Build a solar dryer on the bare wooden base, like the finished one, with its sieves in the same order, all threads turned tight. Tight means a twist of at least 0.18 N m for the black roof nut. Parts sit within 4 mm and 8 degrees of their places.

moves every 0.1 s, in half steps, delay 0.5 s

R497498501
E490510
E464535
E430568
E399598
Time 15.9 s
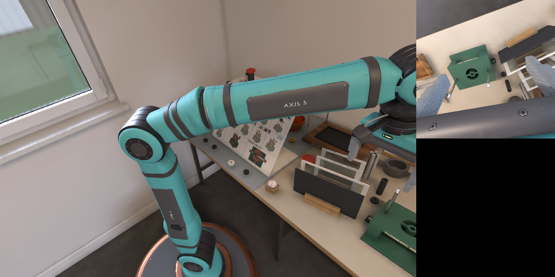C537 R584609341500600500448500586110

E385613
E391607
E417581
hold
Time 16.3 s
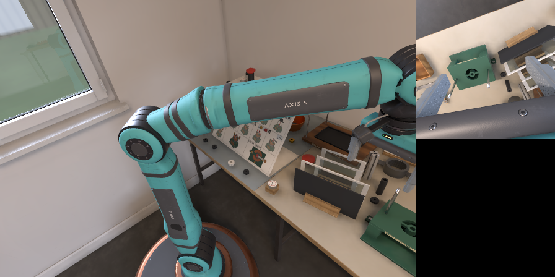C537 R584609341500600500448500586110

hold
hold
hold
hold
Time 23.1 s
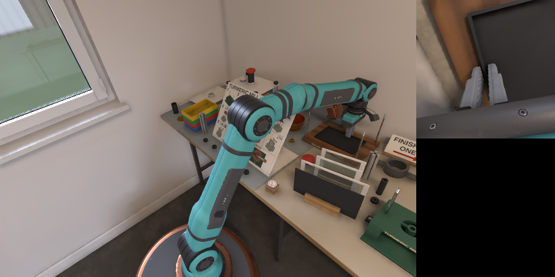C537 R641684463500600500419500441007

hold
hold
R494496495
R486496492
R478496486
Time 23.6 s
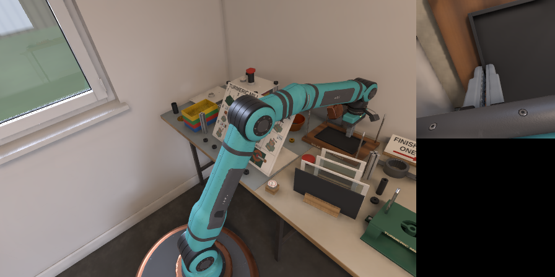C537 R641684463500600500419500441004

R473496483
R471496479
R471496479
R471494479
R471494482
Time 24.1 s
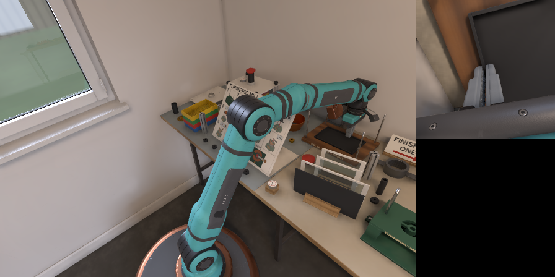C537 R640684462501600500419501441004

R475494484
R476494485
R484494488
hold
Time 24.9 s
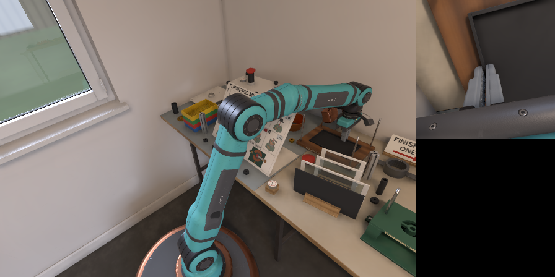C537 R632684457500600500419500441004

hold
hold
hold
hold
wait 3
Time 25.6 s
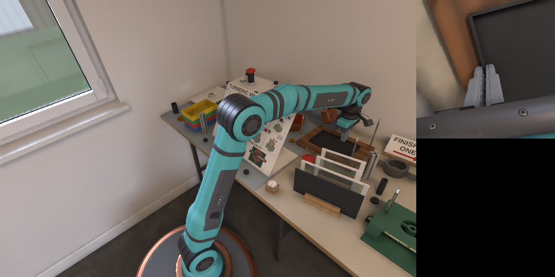C537 R632684456500600500419500441004

hold
R498486499
R498470499
R498438499
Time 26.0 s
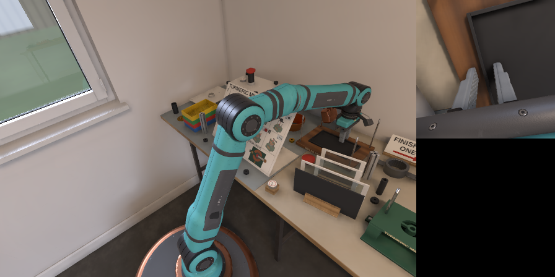C537 R632684456500600500419500441024

R497412500
R497390500
R493382503
R485380511
R472382524
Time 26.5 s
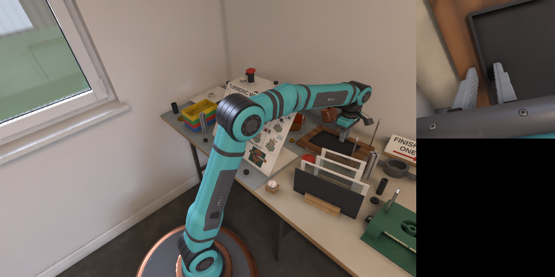C537 R632681456500600500419500441024

R454394543
R436410560
R416432578
R403452590
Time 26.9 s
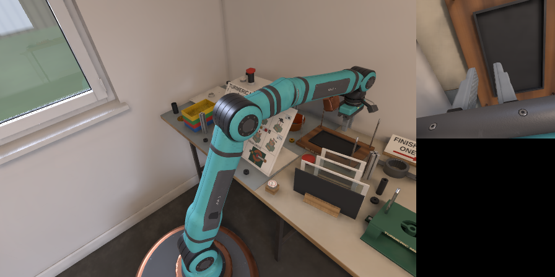C537 R631663457500600500419500441024

R391470599
R389478602500498500500
R388480604
R390480603
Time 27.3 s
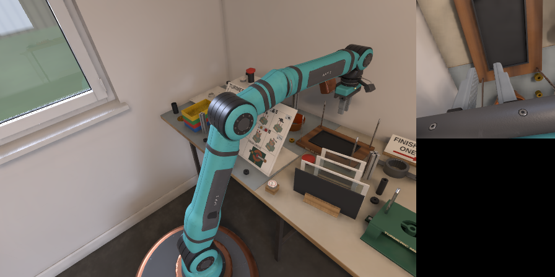C537 R623645465500600500419500441024

R390482603
R390482603
R388482601
R386482600
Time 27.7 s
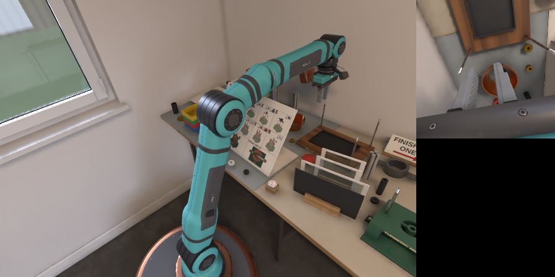C537 R605639482501600500419500441024

R383486598
R383488595
R378494591
R377496586
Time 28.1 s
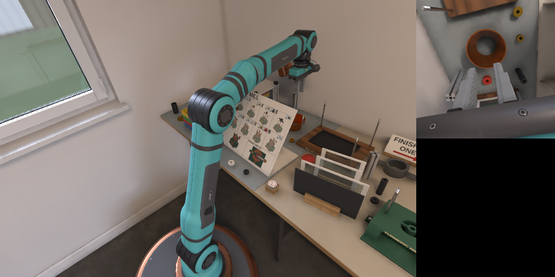C537 R585637500501600499420500441024

R372502582
R371504577
R369510573
R366514568
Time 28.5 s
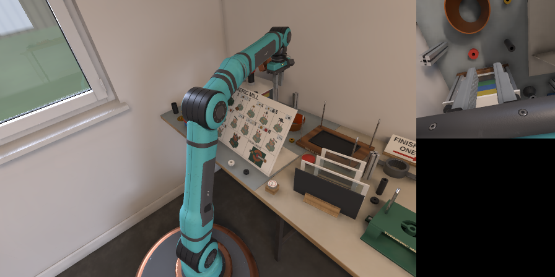C537 R565634518501600499420500441024

R362522560
R359526553
R359532543500498503500
R359536536
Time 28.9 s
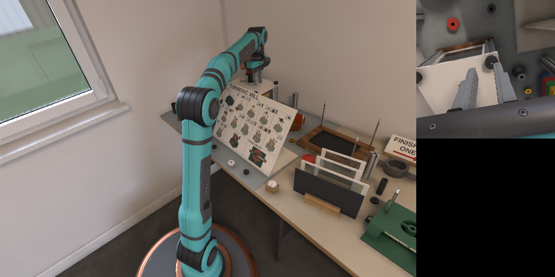C537 R542635533501600499420500441024

R360544528
R364548521
R379552514
R400554510
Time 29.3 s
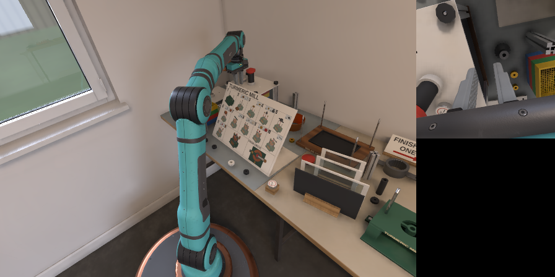C537 R518640544501600499420500441024

R434548505
R462538501
R486520499
hold
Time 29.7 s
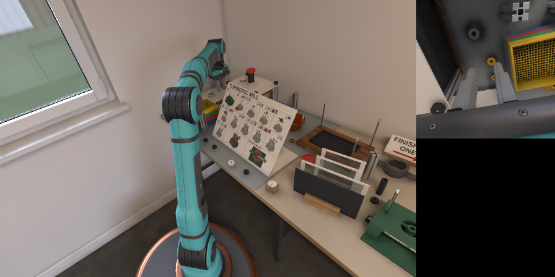C537 R494648549500600499420500440024

hold
R500498497
hold
hold
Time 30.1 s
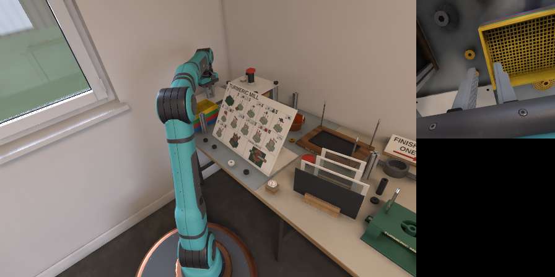C537 R482656551500600499420500440024

hold
R500496497
R501496496
hold
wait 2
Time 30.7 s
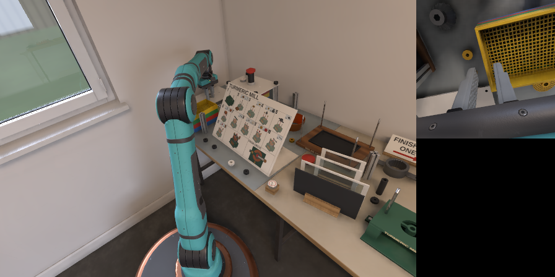C537 R482657551500600500420499440024

R498506499
R498518499
R497534498
R500542497
R498540496
R500530497
R500514497
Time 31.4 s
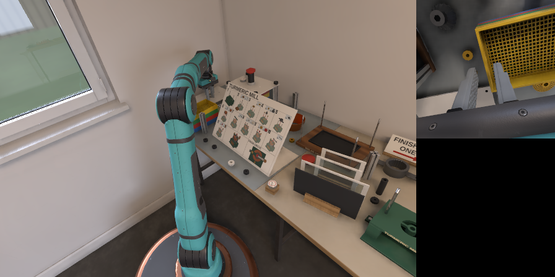C537 R482658551500600500420499440024

R500504497
hold
R500498497501500498494
hold
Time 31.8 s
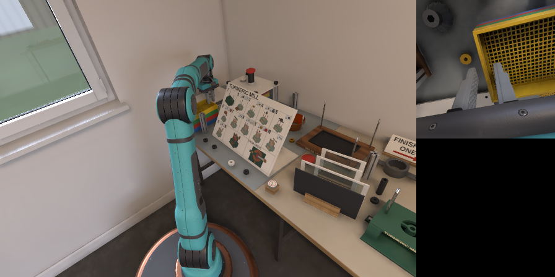C537 R482665551500600500420499440024

R500496497500500500494
hold
R498496499500500500496
hold
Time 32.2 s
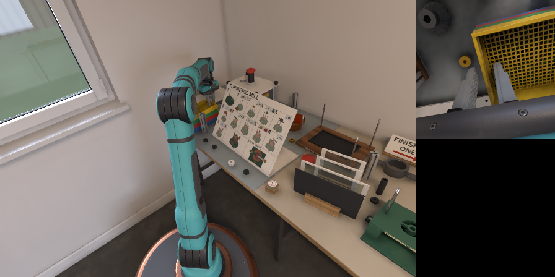C537 R482667551500600500420499440023

R498498499501500498497
hold
hold
hold
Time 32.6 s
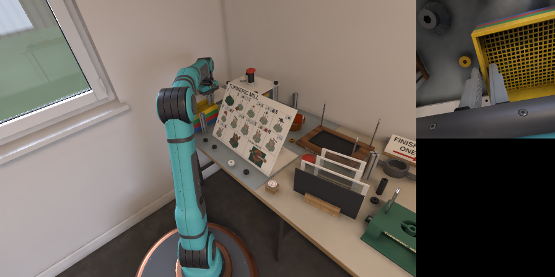C537 R482667551500600500420500440005

R500484497
R501470498500500500504
R503448502500502500500
R508438513502506501500
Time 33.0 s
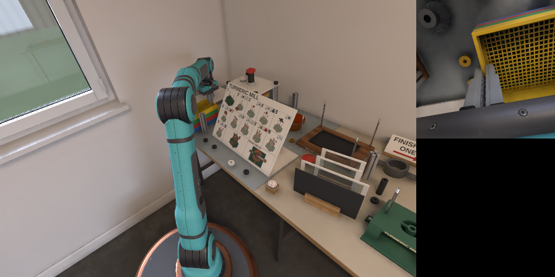C537 R482667551500600500420500440003

R516434529500518500500
R525440548499534502500
R534448567499552502500
R541452582500566500500
R545460589500576500500
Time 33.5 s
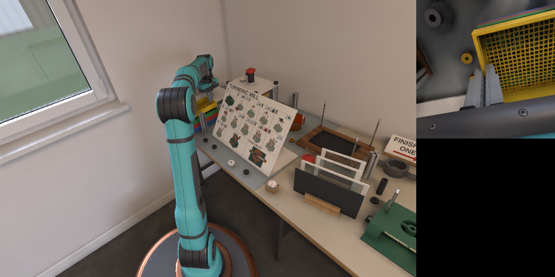C537 R482660552500600500419500441003

R545468591501580498500
R546480591500582500500
R546490592500582500500
R546502591500584500500
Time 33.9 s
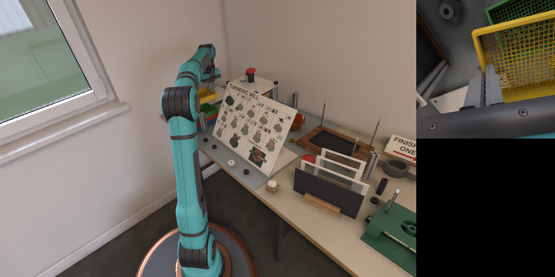C537 R488650563500600500406499465003

R545512590500582500500
R544522589500580500500
R543530586500574500500
R537542576502566499500
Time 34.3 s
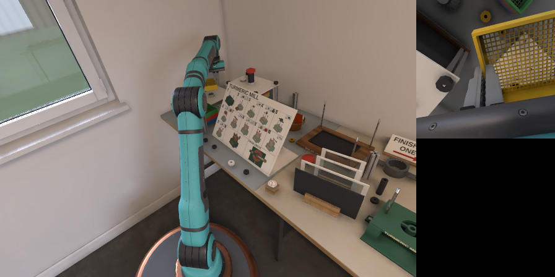C537 R496646579500600499401500514003

R530552560502556499500
R521558541500540500500
R514562526500524500500
R507574516500512500500
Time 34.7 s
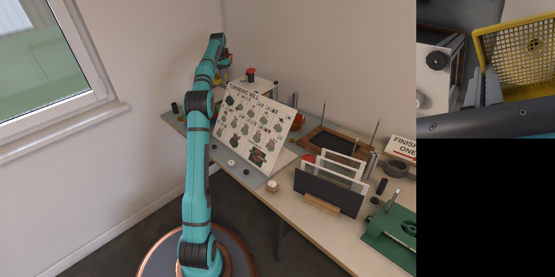C537 R504650596499600499420500560003

R506582509
R502572504
R502552501
R498524499
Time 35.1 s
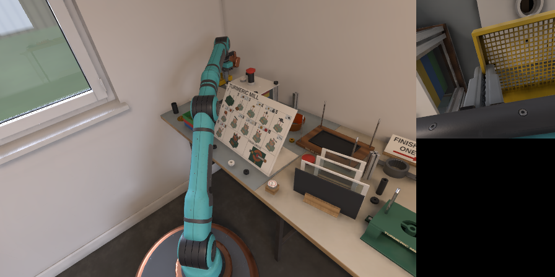C537 R509661605499600499440500580003

hold
R500498497
R500496497
hold
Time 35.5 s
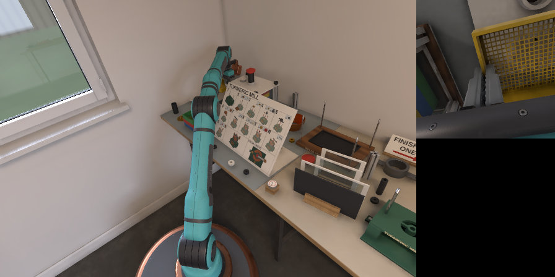C537 R510674607500600499442500581003

hold
R500504497
R500512497
R500522497
R498524499
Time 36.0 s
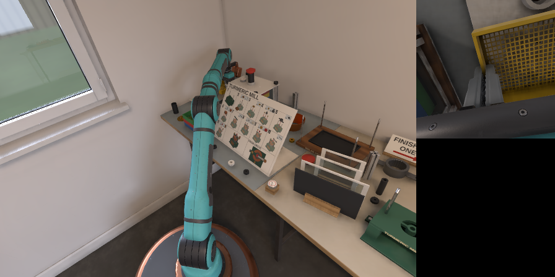C537 R510676607500600499441500581003

R498522499
R498514499
hold
hold
hold
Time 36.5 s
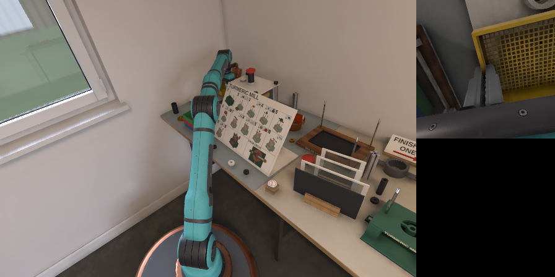C537 R510678607500600499441500581003

R500496497500500500521
hold
hold
hold
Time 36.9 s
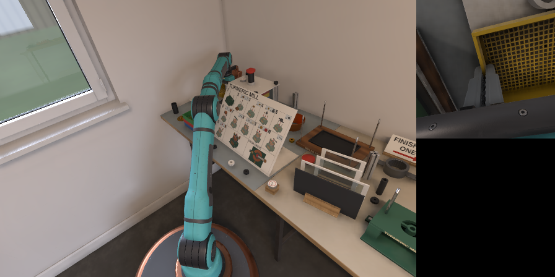C537 R509681607500600500441500581003

hold
hold
R500484497
R498468496
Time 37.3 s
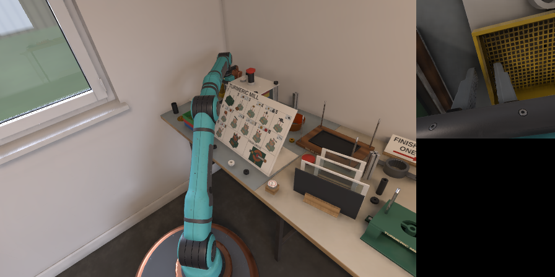C537 R510681607500600499441500581024

R496446495
R489434492
R469436485
R443446473
R411462456
R391472436
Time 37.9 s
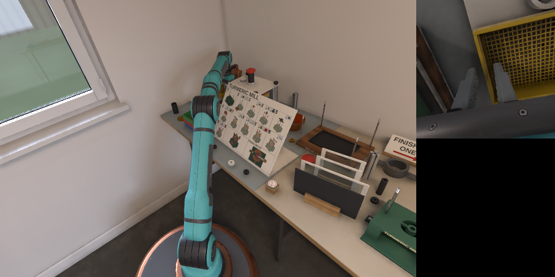C537 R509677607500600499441500581024

R387478411
R395480392502498501500
R414478374
R428478364
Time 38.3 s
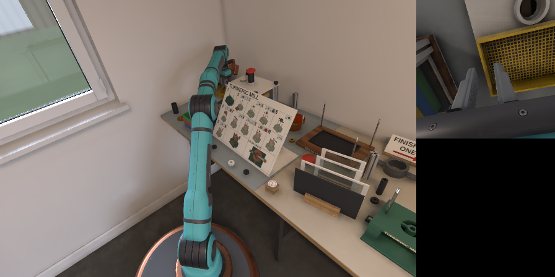C537 R501668603500600499441500581024

R442478356500500500500
R455480352
R465480348
R473480348500498500500
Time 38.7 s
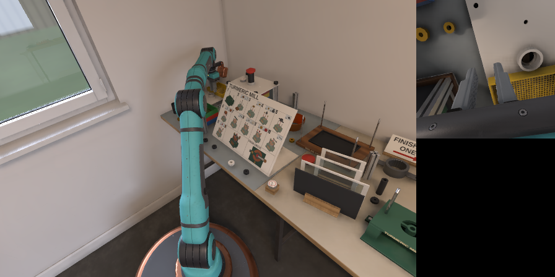C537 R482665586500600500441500581024

R478482347
R483484351
R486494365
R491502386
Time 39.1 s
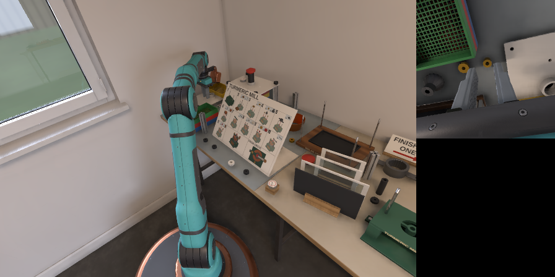C537 R474662560500600500441500581024

R493514422
R496518455
R497514480
hold
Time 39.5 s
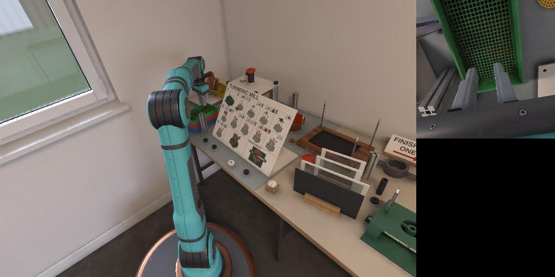C537 R470660534500600501440499580024

hold
hold
R500508500
R500520500
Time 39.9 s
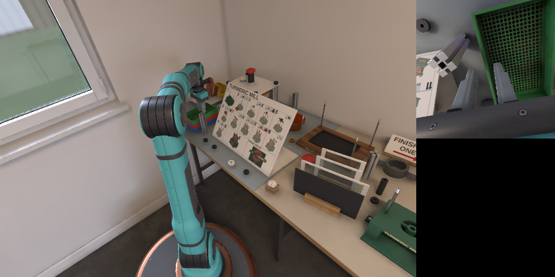C537 R469663524500600500440500580024

R500536500
R500544500
R501540498
R500532497
R500514497
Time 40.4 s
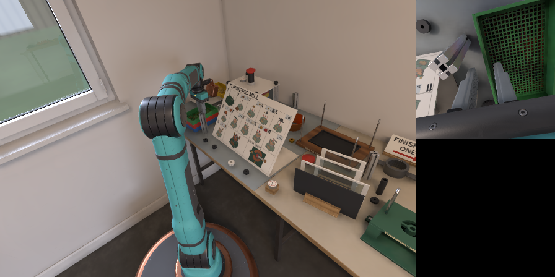C537 R469664524500600500440500580024

hold
hold
R500498497500500500494
hold
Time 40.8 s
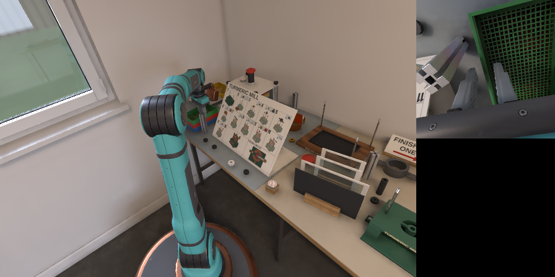C537 R470672524500600500440500580024

R500498497500500500494
hold
R500496497500500500496
hold
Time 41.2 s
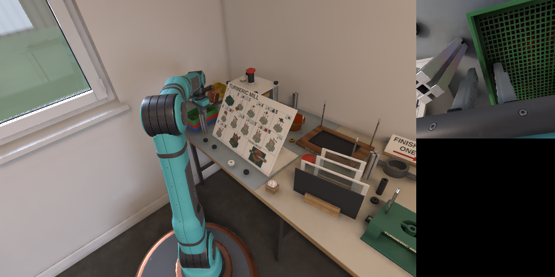C537 R469673524500600500440500580022

R500496497500500500497
hold
hold
hold
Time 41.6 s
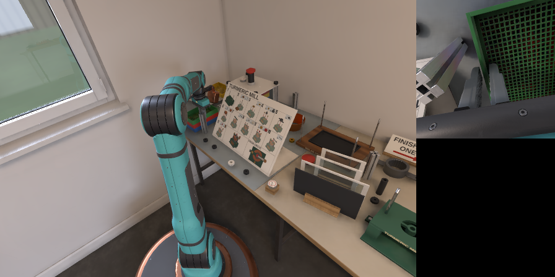C537 R470673524500600500440500580006

R498484499
R498468499
R498440499
R500416497
R501394496
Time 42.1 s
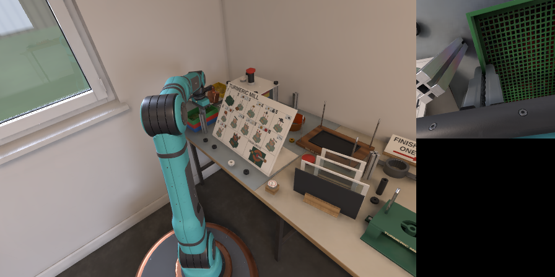C537 R470673524500600500440500580003

R502384497501498498500
R509384494500490500500
R517386490500480500500
R536386483500466500500
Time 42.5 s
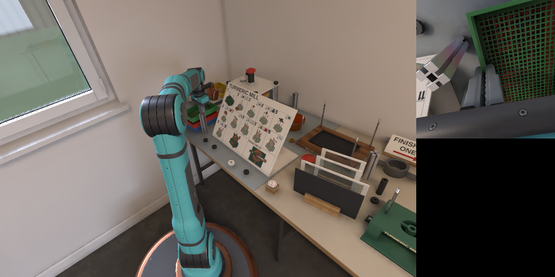C537 R469665524500600500440500580003

R553384474500456500500
R577392465500448500500
R592402458500442500500
R604418454500438500500
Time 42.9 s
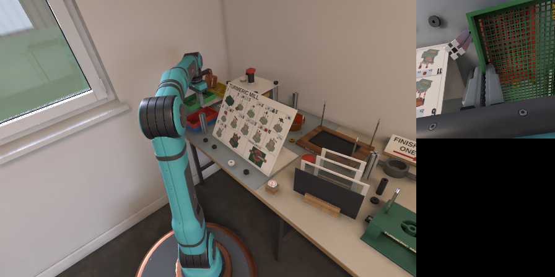C537 R471645524500600500436500577003

R607426452500436500500
R610434452500434500500
R610436452499432498500
R612440449499432498500
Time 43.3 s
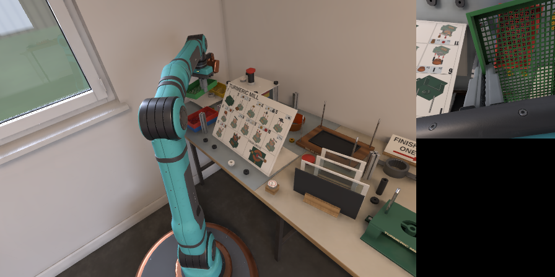C537 R483626519500600500416500555003

R613442448500434498500
R617448448500434500500
R620454446500436500500
R626462446500438500500
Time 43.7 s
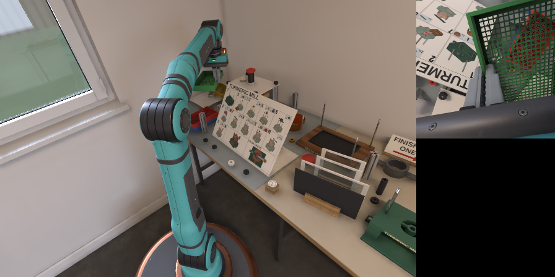C537 R502614511499600500401499517003

R629468443500442498500
R624476445501448498500
R618482447499458497500
R612490450498472499500
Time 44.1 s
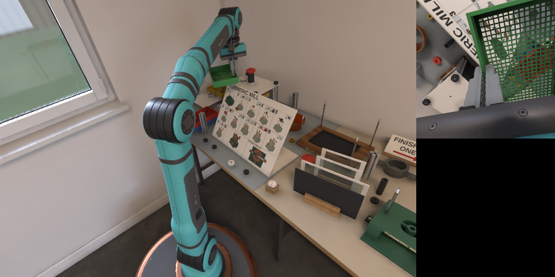C537 R523605502500600500403500477003

R611496452
R620506447
R630512443
R638522439
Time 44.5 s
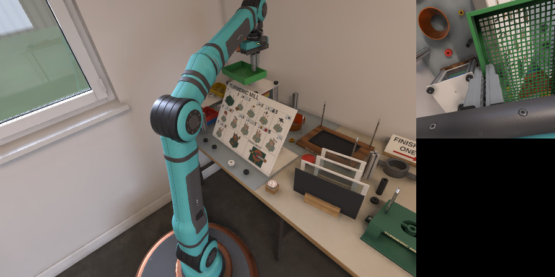C537 R545601493500600500416500446003

R641530439
R638538439
R635548439
R633556443
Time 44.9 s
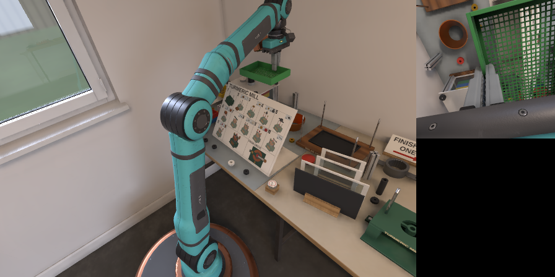C537 R566601484500600500419500441003

R630560443
R629566445
R625570447
R614580451
